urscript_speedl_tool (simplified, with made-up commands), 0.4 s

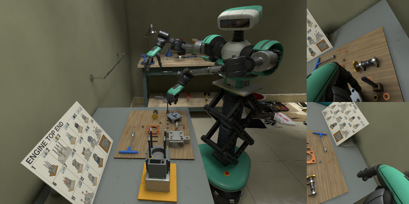R -8 325 1177, 0 100 -1, -80 -1 -60, 96, tips 15 -13 123, 23 104 125, 6 106 125, -10 40 66, -22 39 59. L 109 541 1066, 2 100 0, 95 -2 32, 9, tips 15 -30 125, 15 -64 125, 7 -44 74, -10 -40 66, -21 -39 60. Base. Camera 646, -2 44 90, 100 4 0

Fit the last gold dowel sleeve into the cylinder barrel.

right: speedl(in_tool([0.000, 0.000, 0.000, 0.00, 0.00, 0.00]), a=5)
right: rq_move(0)
right: set_thumb([0.000, 0.000, 0.000])
right: set_index([0.000, 0.000, 0.000])
right: set_middle([0.000, 0.000, 0.000])
right: set_ring([0.000, 0.000, 0.000])
right: set_little([0.000, 0.000, 0.000])
left: speedl(in_tool([0.004, 0.001, 0.083, -0.01, -0.02, 0.01]), a=5)
left: rq_move(230)
left: set_thumb([0.000, 0.000, 0.000])
left: set_index([0.000, 0.000, 0.000])
left: set_middle([0.000, 0.000, 0.000])
left: set_ring([0.000, 0.000, 0.000])
left: set_little([0.000, 0.000, 0.000])
set_base([0.000, 0.000, 0.000])
